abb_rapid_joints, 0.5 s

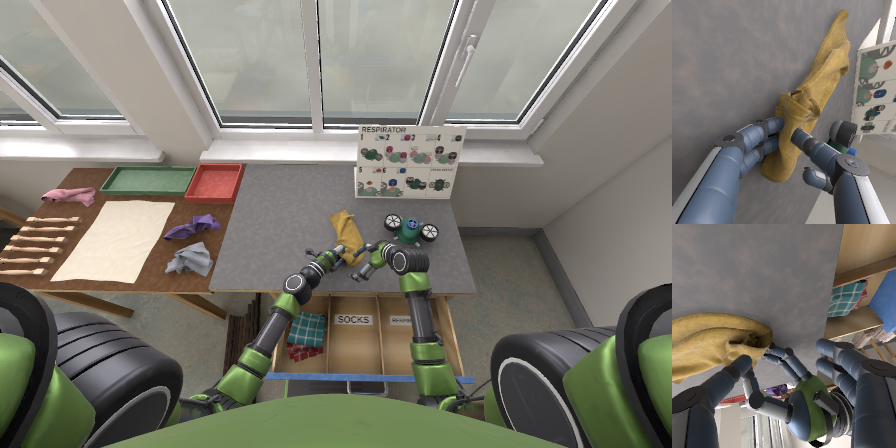R joints -4 -15 115 24 -58 -154, 432 -67 822, 0 65 -76, -98 16 14, 69, tips 0 -44 145, 12 43 147, -12 42 147. L joints -23 -16 97 106 -17 72, 486 -18 786, 56 -45 -69, 53 -44 72, 7, tips 0 15 145, 12 -8 148, -12 -10 146. Torso joints 609. Base. Head 0 57. Camera 101 0 1601, 54 0 -84, 0 -100 0
T_ROB_R: MoveAbsJ [-4.3,-15.0,115.2,23.9,-58.4,-153.7], vmax, fine, tool0;
T_ROB_R: g_MoveTo 69.4;
T_ROB_R: Set_thumb [0.0,-44.0,145.2];
T_ROB_R: Set_index [11.5,42.6,146.9];
T_ROB_R: Set_middle [-11.5,42.5,146.6];
T_ROB_L: MoveAbsJ [-23.5,-16.1,97.2,106.3,-16.6,71.6], vmax, fine, tool0;
T_ROB_L: g_MoveTo 7.1;
T_ROB_L: Set_thumb [0.0,15.0,145.3];
T_ROB_L: Set_index [11.5,-8.1,148.1];
T_ROB_L: Set_middle [-11.5,-10.2,146.3];
Set_torso [608.6];
Set_base [0.0,0.0,0.0];
Set_head [0.1,57.2];

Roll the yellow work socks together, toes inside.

T_ROB_R: MoveAbsJ [-3.5,-16.9,117.4,24.1,-58.3,-153.5], vmax, fine, tool0;
T_ROB_R: g_MoveTo 69.6;
T_ROB_R: Set_thumb [0.0,-44.3,145.2];
T_ROB_R: Set_index [11.5,42.9,146.9];
T_ROB_R: Set_middle [-11.5,42.6,146.5];
T_ROB_L: MoveAbsJ [-20.5,-18.8,100.9,99.4,-19.1,78.6], vmax, fine, tool0;
T_ROB_L: g_MoveTo 0.0;
T_ROB_L: Set_thumb [0.0,-1.7,137.3];
T_ROB_L: Set_index [11.5,8.5,140.2];
T_ROB_L: Set_middle [-11.5,1.9,140.4];
Set_base [0.1,0.0,0.0];
